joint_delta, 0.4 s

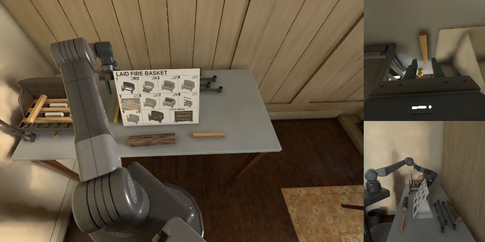R joints 30 81 30 9 98 17, 590 -339 101, -34 37 -87, -74 -67 0, 36. Torso joints 521. Base. Camera -123 -57 810, 34 -43 -83, -78 -62 0

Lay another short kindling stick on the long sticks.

R501560458501488496500 B500500500
